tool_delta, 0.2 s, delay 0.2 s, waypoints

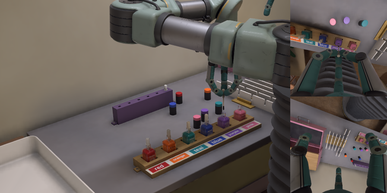R 415 317 1237, 0 100 0, -92 0 -40, 142, tips 0 -82 147, 71 41 147, -71 41 147. L 189 487 1095, 0 100 0, 18 0 98, 4, tips 0 11 146, 10 -5 146, -7 -4 144. Base. Camera 616, -3 41 91, 100 6 0

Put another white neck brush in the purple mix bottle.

R500501500 L500500535499500500496t501489494i489510492m508504495 B500500500
